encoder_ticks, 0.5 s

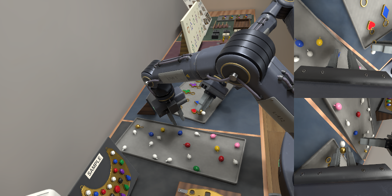R joints 24 41 53 116 -66 19 -80, 469 12 893, 36 61 -71, 36 61 71, 15. L joints -10 42 -1 75 -3 73 -29, 523 105 896, -17 -25 -95, -64 -71 30, 23. Torso joints 427. Base. Camera 205 719 1440, 49 -69 -53, -85 -50 -14
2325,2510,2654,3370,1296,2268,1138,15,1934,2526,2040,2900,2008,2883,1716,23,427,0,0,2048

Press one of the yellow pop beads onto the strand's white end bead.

2326,2510,2655,3370,1296,2268,1138,0,1872,2573,1981,2836,1853,2851,1701,23,427,0,0,2048
